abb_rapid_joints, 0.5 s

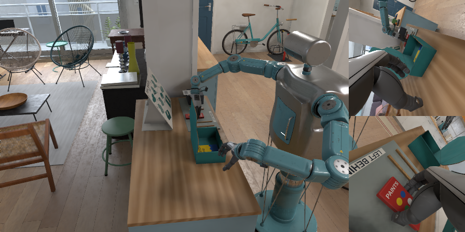R joints 97 53 -116 64 -36 60 76, 542 -348 884, 14 0 -99, 0 100 0, 55, tips 15 10 125, 21 81 126, 5 81 125. L joints 58 62 -42 95 112 -64 -82, 527 269 1005, 43 -20 -88, 9 98 -18, 62, tips 15 -8 124, 21 -85 125, 4 -86 125. Torso joints 298. Base. Camera 809 1113 1737, -7 -86 -50, -100 10 -2
T_ROB_R: MoveAbsJ [97.3,52.6,-116.0,63.6,-35.8,60.4,76.2], vmax, fine, tool0;
T_ROB_R: g_MoveTo 55.4;
T_ROB_R: Set_thumb [15.0,10.3,124.6];
T_ROB_R: Set_index [20.9,80.7,125.6];
T_ROB_R: Set_middle [4.7,80.8,125.2];
T_ROB_L: MoveAbsJ [58.0,61.6,-42.3,95.3,111.6,-64.4,-82.4], vmax, fine, tool0;
T_ROB_L: g_MoveTo 62.2;
T_ROB_L: Set_thumb [15.3,-8.1,124.3];
T_ROB_L: Set_index [21.5,-84.8,125.2];
T_ROB_L: Set_middle [4.3,-85.8,125.0];
Set_torso [298.4];
Set_base [0.0,0.0,0.0];

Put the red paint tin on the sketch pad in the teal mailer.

T_ROB_R: MoveAbsJ [97.3,52.5,-116.1,63.6,-36.0,60.3,76.2], vmax, fine, tool0;
T_ROB_R: g_MoveTo 33.8;
T_ROB_R: Set_thumb [18.0,48.4,116.2];
T_ROB_R: Set_index [20.3,56.7,120.5];
T_ROB_R: Set_middle [4.8,66.2,121.9];
T_ROB_L: MoveAbsJ [58.0,61.6,-42.3,95.3,111.6,-64.4,-82.3], vmax, fine, tool0;
T_ROB_L: g_MoveTo 62.5;
T_ROB_L: Set_thumb [14.7,-7.5,123.8];
T_ROB_L: Set_middle [4.3,-86.3,125.3];
